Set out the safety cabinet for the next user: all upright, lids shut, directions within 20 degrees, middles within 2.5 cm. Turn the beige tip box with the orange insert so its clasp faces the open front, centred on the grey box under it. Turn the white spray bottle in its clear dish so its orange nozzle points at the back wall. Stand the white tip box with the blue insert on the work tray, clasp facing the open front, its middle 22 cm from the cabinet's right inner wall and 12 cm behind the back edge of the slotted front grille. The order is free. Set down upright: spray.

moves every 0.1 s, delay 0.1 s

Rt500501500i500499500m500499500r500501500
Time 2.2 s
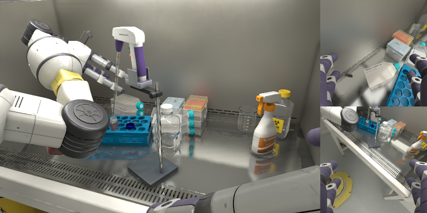C524 R529550298477566571592490539202t529383735i529616735m471616735r471384735e544577154 L451571499572560535543501410202t529617735i529383734m471383734r471617734e449572381

R501502503t500512500i500488500m500488500r500512500
R504504508500501501500
R509508517500503502500t500510499i500490499m500490499r500510499
R513511527500505503500t500506499i500490499m500490499r500510499
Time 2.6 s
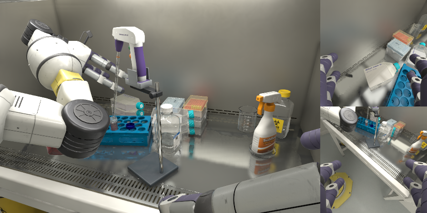C524 R531551301477566572592491538184t529395735i529604735m471604735r471395735e545577155 L451571499572560535543501410202t529617735i529383734m471383734r471617734e449572381

R517515537500507503500t500505500i500489500m500489500r500511500
R521518544499509503500t500506500i500488500m500488500r500512500
R522519547499509502500t500508500i500488500m500488500r500512500e506511539
R522518547498510501500t500508500i500488500m500488500r500512500e506510541
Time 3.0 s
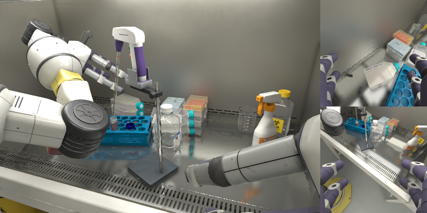C524 R538558317480566572596497529161t529403734i529590735m471590735r471409734e547581166 L451571499572560535543501410202t529617735i529383734m471383734r471617734e449572381

R522518548497510501500t500508500i500488500m500488500r500512500
R523517548497510501500t500508500i500488500m500488500r500512500
R522517547497509501500t500509500i500488500m500488500r500512500
R522518548497508500500t500510500i500488500m500488500r500512500
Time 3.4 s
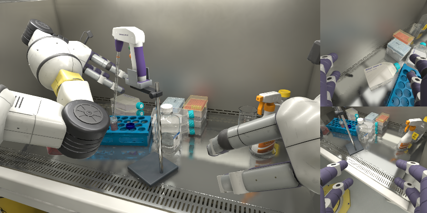C524 R548566337487570570598501517135t529415734i529575734m471575734r471425734e551583185 L451571499572560535543501410202t529617735i529383734m471383734r471617734e449572381

R523518549497508500500t500510500i500488500m500488500r500512500
R523517549498508500500t500510500i500495500m500495500r500505500
R522517548499508499500t500510500i500495500m500495500r500505500
R521517547499508498500t500511500i500496500m500496500r500504500
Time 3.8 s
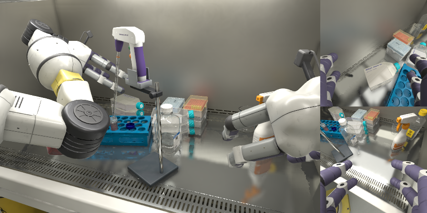C524 R558574358491573567600505508110t529428734i529564734m471564734r471436734e552582205 L451571499572560535543501410202t529617735i529383734m471383734r471617734e449572381

R521518548500508497500t500501500i500499500m500499500r500501500
R521518548501508496500t500506500i500488499m500488499r500512499
R520516544501508495500i500499500m500499500r500501500
R518514539501507496500
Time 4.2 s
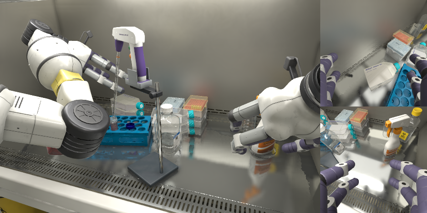C524 R567582378499575566600503499094t529436734i529556734m471556734r471444734e551581222 L451571499572560535543501410202t529617735i529383734m471383734r471617734e449572381

R514511530502505496500t500502500
R510507520
R506504510t500501500
hold
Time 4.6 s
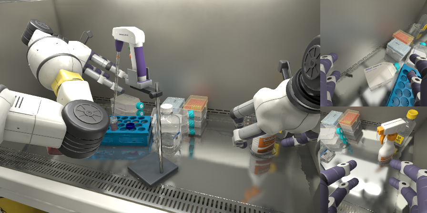C524 R573586389504575566600500494094t529440734i529560734m471560734r471440734e549580232 L451571499572560535543501410202t529617735i529383734m471383734r471617734e449572381

hold
R500500500501501499500
hold
hold
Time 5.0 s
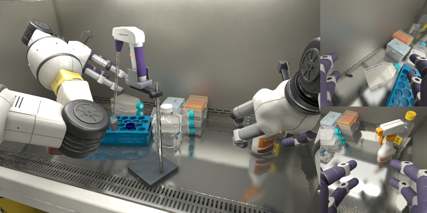C524 R573586390506574567600499493094t529440734i529560734m471560734r471440734e549581232 L451571499572560535543501410202t529617735i529383734m471383734r471617734e449572381

R503501503
R506504507500501500500
R513509516501502500500
R520515525502502500500
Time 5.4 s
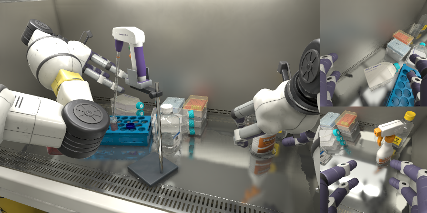C524 R575588392506574567600499492094t529440734i529560734m471560734r471440734e549581233 L451571499572560535543501410202t529617735i529383734m471383734r471617734e449572381

R523518530502502500500
R522518530502503500500
R518517527502503499500
R514517523
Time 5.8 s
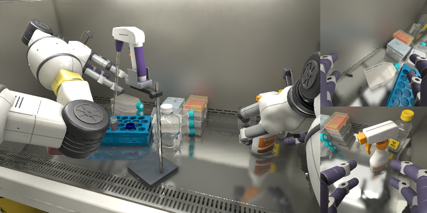C524 R584595404506573568600501490094t529440734i529560734m471560734r471440734e546580242 L451571499572560535543501410202t529617735i529383734m471383734r471617734e449572381

R510518520
R508517518e495500510
R507516517e495499510
R507515516e495499511
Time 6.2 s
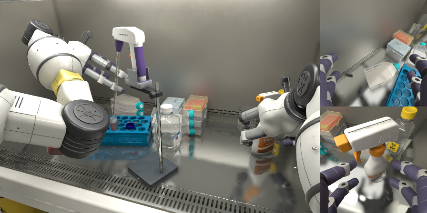C524 R588602413507573569599500490094t529440734i529560734m471560734r471440734e544579250 L451571499572560535543501410202t529617735i529383734m471383734r471617734e449572381

R505512513
R503508509
R503503504
hold
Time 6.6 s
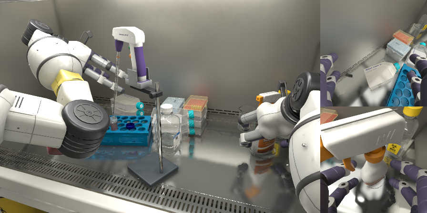C524 R590607418508572569599500489094t529440734i529560734m471560734r471440734e542578254 L451571499572560535543501410202t529617735i529383734m471383734r471617734e449572381

hold
Rt500501500i500499500m500499500r500501500
Rt500512500i500488500m500488500r500512500
R500500500
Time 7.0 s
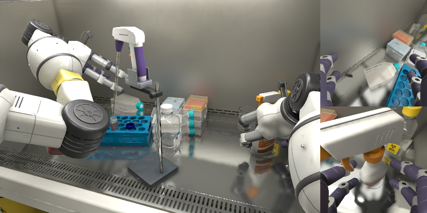C524 R591607418508572569599499489092t529441734i529559734m471559734r471441734e542578254 L451571499572560535543501410202t529617735i529383734m471383734r471617734e449572381

Rt500512500i500488500m500488500r500512500
Rt500512500i500488500m500488500r500512500
Rt500512500i500494500m500488500r500512500
Rt500512500i500501500m500488500r500499500
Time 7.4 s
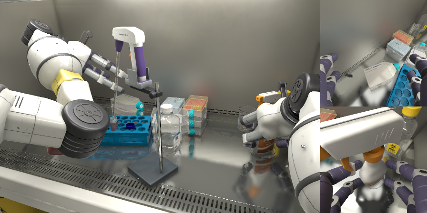C524 R591607418508572569599499489062t529459735i529546735m471542735r471454735e542578254 L451571499572560535543501410202t529617735i529383734m471383734r471617734e449572381

Rt500499500m500489500
Rt500501499i500490498m500499499r500507498
Rt500504498i500485497m500497498r500512498
Rt500508498i500483497m500495497r500515497
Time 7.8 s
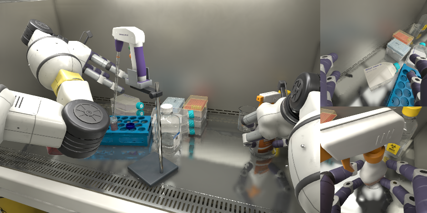C524 R591607418508572569599499489059t530462734i529547735m471533734r471455735e542578254 L451571499572560535543501410202t529617735i529383734m471383734r471617734e449572381

R499500500500502500500t500507498i500484496
R499500500500505499500i500485497r500514497
R498500500500509499500
R497500501501513499500
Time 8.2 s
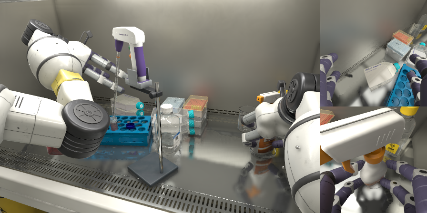C524 R591607418512572568599499484056t530465734i529547735m471531733r471457734e542578254 L451571499572560535543501410202t529617735i529383734m471383734r471617734e449572381

R497500502501516500500
R496501502501518500500
R496500503500518499500
R496500502500518499500t500504499
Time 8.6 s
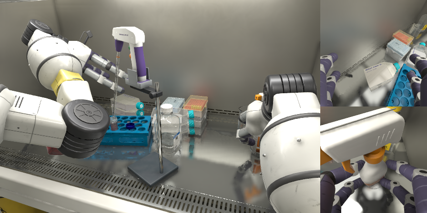C524 R590607418527572563592500461056t530465734i529547735m471531733r471457734e538582256 L451571499572560535543501410202t529617735i529383734m471383734r471617734e449572381

R497500503501518499500e488504514
R497500503501518499500
R497500502500518499500
R496500503500518499500
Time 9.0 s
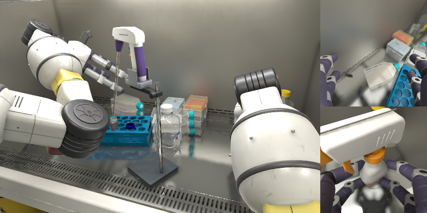C524 R590607418543572554579500438056t530465734i529547735m471531732r471457734e533584262 L452571499572560535543501410202t529617735i529383734m471383734r471617734e449572381

R497500503500519499500
R497500503500519499500
R497500503500518499500e485492526
R497500503500518498500
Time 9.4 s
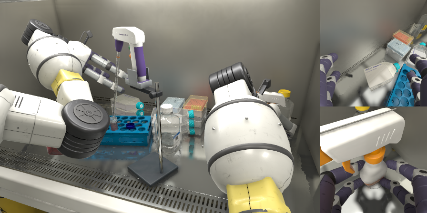C524 R590607419555573541560500420056t530465734i529547735m471531732r471457734e526583272 L451571499572560535543501410202t529617735i529383734m471383734r471617734e449572381

R498500503500518499500
R497500504500518499500
R498500503500515499500
R498500502500511498500r500512497
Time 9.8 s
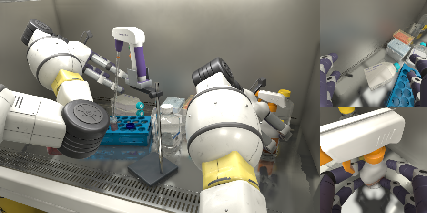C524 R590607419564573525537500407056t530465734i529547735m471531732r471457734e519578284 L451571499572560535543501410202t529617735i529383734m471383734r471617734e449572381

R499500501500506498500t500502500i500493499m500498500r500506499
R499499501500502499500t500499500i500501500m500501500r500499500
R500500500t500498500i500502500m500503500r500498500
Rt500495500i500504500m500505500r500496500
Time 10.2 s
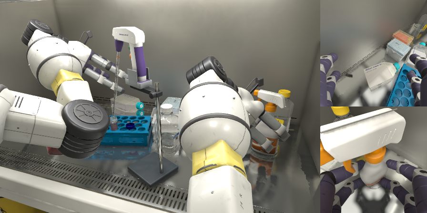C524 R589607419566572520530499404059t530465734i529549736m471532733r471456734e515575289 L451571499572560535543501410202t529617735i529383734m471383734r471617734e449572381

Rt500485500i500510499m500516501r500489500
Rt500478501i500519499m500524502r500481500
Ri500512499m500520501r500488500
Ri500502500m500512501r500495500
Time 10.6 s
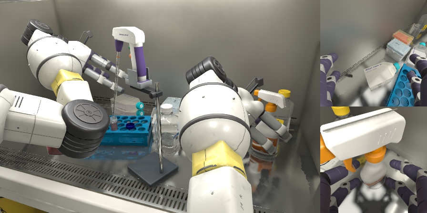C524 R589607419566572520530499405092t530445735i529563735m471552734r471441735e515576289 L451571499572560535543501410202t529617735i529383734m471383734r471617734e449572381

Ri500495500
hold
R500500499500498500500m500501500
R501500499500495500500
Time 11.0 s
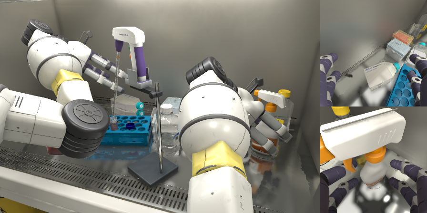C524 R589607419566572520530499405094t530441735i529560735m471559735r471440735e515576289 L451571499572560535543501410202t529617735i529383734m471383734r471617734e449572381

R502501498500490500500e513509482
R502500499501485501500
R502500497501482501500
R502500497501481501500
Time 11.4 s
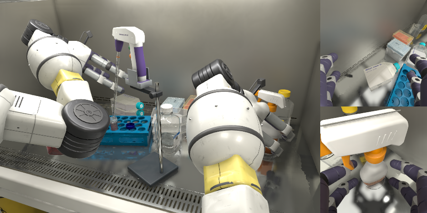C524 R590607419562572531545499411094t530441735i529560735m471559735r471440735e520579282 L451571499572560535542501409202t529617735i529383734m471383734r471617734e449572381

R502501498501480501500
R503500498501480501500e520506471
R503500498501480501500
R503500497501480502500
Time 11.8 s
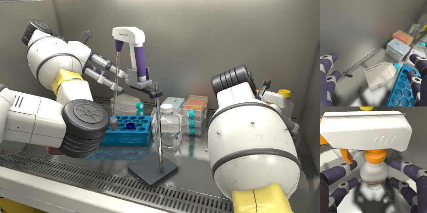C524 R590607419551572547569499427094t530441735i529560735m471559735r471440735e527584270 L451571499572560535542501409202t529617735i529383734m471383734r471617734e449572381

R503500497501480502500
R503499498501481502500
R503499499501481501500
R504499499501480501500
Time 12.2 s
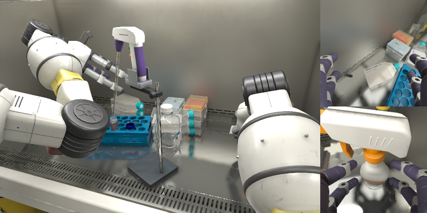C524 R590608418535572560586500450094t530441735i529560735m471559735r471440735e534585260 L451571499572560535543501409202t529617735i529383734m471383734r471617734e449572381

R504501498501481502500e516490487
R503500498501481502500
R503499499501484501500
R502498500501488501500
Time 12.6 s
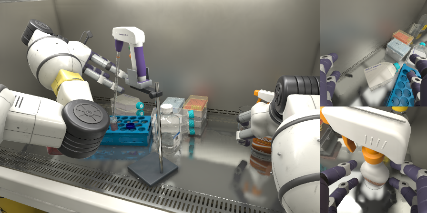C524 R591608418516572567597501476094t530441735i529560735m471559735r471440735e540581255 L451571499572560535543501410202t529617735i529383734m471383734r471617734e449572381

R501500500500494501500
hold
hold
R500499500500500500500t500501500i500499500m500499500r500501500
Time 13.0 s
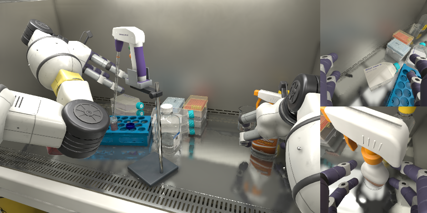C524 R591608418510572569599502484094t530441735i529560735m471559735r471440735e541579254 L451571499572560535543501410202t529617735i529383734m471383734r471617734e449572381

Rt500512500i500488500m500488500r500512500
hold
Rt500513500i500488500m500488500r500512500
Rt500513500i500488500m500499500r500512500
Rt500513500i500488500r500512500
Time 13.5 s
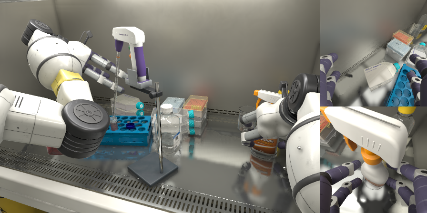C524 R591608418510572569599502484069t530453735i529548735m471549735r471451735e541579254 L451571499572560535543501410202t529617735i529383734m471383734r471617734e449572381

Rt500499499i500488500r500512500
Ri500488500r500512500
Rt500507498i500498499m500493499r500502499
Rt500515498i500497498m500489498r500503498
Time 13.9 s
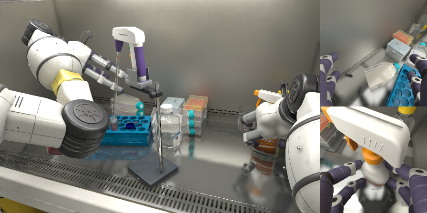C524 R591608418510572569599502484054t530456735i529535735m471551735r471466735e541579254 L451571499572560535543501410202t529617735i529383734m471383734r471617734e449572381

Rt500516497i500495497m500487497r500505497
R499500500500502500500i500492497m500486497
R499500500500505500500t499512497
R498500501501509500500
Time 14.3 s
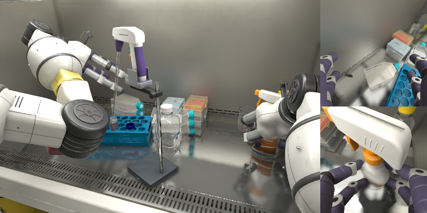C524 R591608418511572568598502483050t530460735i529536734m471550735r471471732e541579254 L451571499572560535543501410202t529617735i529383734m471383734r471617734e449572381

R497500501501513500500
R496500501500516500500
R496500502500518500500
R496500503501518499500
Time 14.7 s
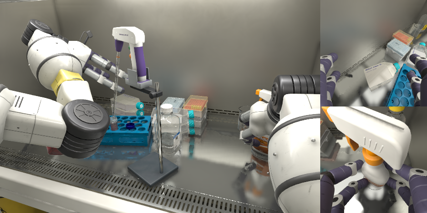C524 R591608418523572565594502465050t530460735i529535734m471550735r471471732e539582255 L451571499572560535543501410202t529617735i529383734m471383734r471617734e449572381

R497500502501518499500e489505512
R496500502500518499500
R497500503500518499500
R496500503500518500500
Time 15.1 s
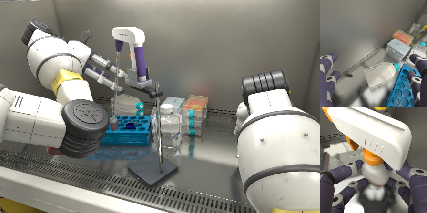C524 R590608418539572557582501442050t530460735i529535734m471550735r471471732e534584261 L451571499572560535543501410202t529617735i529383734m471383734r471617734e449572381

R497500503500519499500
R497500503500518499500
R497500503500518499500e485494525
R498500503500518499500
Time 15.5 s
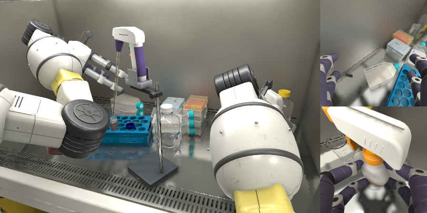C524 R590608419552572545564502423050t530460735i529535734m471550735r471471732e527584271 L451571499572560535543501410202t529617735i529383734m471383734r471617734e449572381

R498500503500518499500
R497499504500519499500
R498499504500518499500
R498499503500515499500
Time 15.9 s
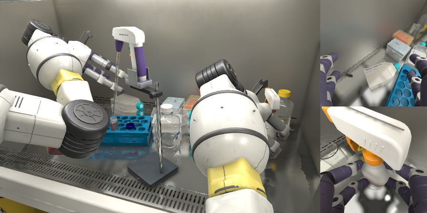C524 R590608419562573529541502409050t530460735i529535734m471550734r471471732e520579283 L451571499572560535543501410202t529617735i529383734m471383734r471617734e449572381

R498499501500511498500t500511497i500494498m500487497
R498499501500506498500t500505499i500497499m500494499r500501500
Rt500499500i500501500m500501500r500499500
Rt500498500i500502500m500502500r500497500
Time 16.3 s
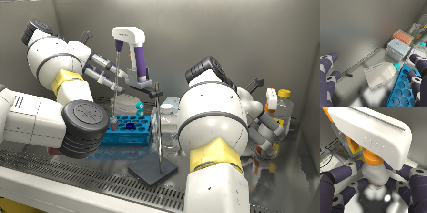C524 R589608419567572518525501403050t530460735i529536734m471550734r471471732e514574291 L451571499572560535543501410202t529617735i529383734m471383734r471617734e449572381

Rt500496500i500504500m500504500r500495500
R500500500t500488499i500515500m500511500r500482501
Rt499481499i500523500m500520500r500474502
Rt499486500i500518500m500513500r500478502
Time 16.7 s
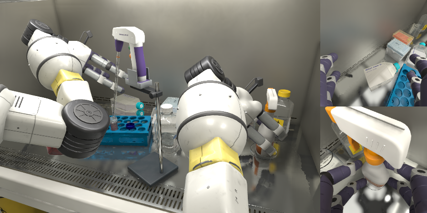C524 R589607419567572518525501403071t530450735i529547734m471559735r471459733e514575291 L451571499572560535543501410202t529617735i529383734m471383734r471617734e449572381

Rt500494500i500509500m500502500r500487501
Rm500494500
Rm500492500
Rm500494500
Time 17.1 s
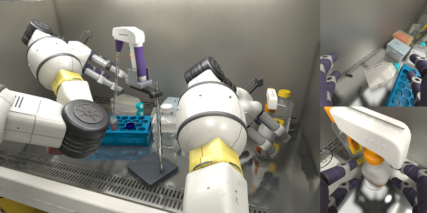C524 R589607419567572518525501403094t530440735i529559734m471566735r471442734e514575291 L451571499572560535543501410202t529617735i529383734m471383734r471617734e449572381

hold
hold
R497496499 L502498500502501500500t500493500i500507500m500507500r500493500
R493491498e503499498 L505495501504503500500t500488500i500512500m500512500r500488500
